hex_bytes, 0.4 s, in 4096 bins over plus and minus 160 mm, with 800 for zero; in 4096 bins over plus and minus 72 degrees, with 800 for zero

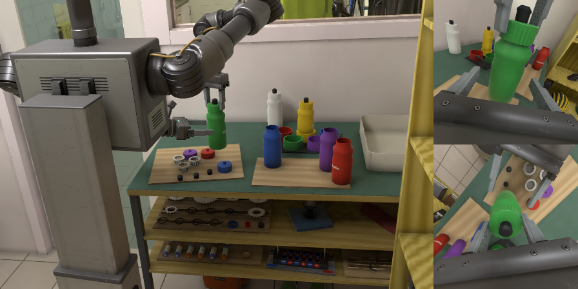R -43 553 1567, 0 100 -1, -77 1 63, 57. L -82 636 1558, 95 17 27, 27 0 -96, 96. Base. Camera 830, -3 41 91, 100 7 0

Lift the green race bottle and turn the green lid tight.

8008008008008008009257FC7FA99D800800800726800800800
